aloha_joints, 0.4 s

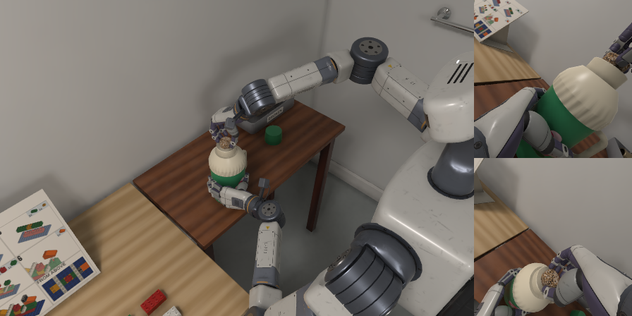R joints 100 16 -98 88 65 -69 69, 620 28 249, 0 0 -100, 98 18 0, 35, tips 16 22 124, 21 72 126, 4 72 126, -13 65 122, -28 67 109. L joints 21 18 -53 97 -46 -56 156, 614 28 86, 77 -58 -25, -61 -79 -2, 96, tips 18 13 123, 23 -109 122, 5 -108 125, -11 -107 121, -28 -102 104. Torso joints 669. Base. Camera 7 562 1010, 51 -48 -72, -71 -71 -3
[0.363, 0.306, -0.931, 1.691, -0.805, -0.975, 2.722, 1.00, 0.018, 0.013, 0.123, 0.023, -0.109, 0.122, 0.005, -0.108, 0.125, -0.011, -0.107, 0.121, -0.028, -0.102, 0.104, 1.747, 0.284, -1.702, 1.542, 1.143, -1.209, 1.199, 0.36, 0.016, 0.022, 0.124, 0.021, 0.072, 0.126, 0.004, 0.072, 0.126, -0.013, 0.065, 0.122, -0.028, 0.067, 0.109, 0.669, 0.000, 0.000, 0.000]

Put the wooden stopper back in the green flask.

[0.362, 0.307, -0.930, 1.689, -0.800, -0.972, 2.724, 0.95, 0.013, -0.029, 0.124, 0.021, -0.074, 0.127, 0.005, -0.083, 0.126, -0.010, -0.094, 0.124, -0.028, -0.102, 0.104, 1.747, 0.283, -1.701, 1.537, 1.147, -1.210, 1.193, 0.97, 0.015, -0.009, 0.124, 0.021, 0.099, 0.126, 0.004, 0.100, 0.126, -0.013, 0.098, 0.122, -0.029, 0.100, 0.105, 0.669, 0.000, 0.000, 0.000]
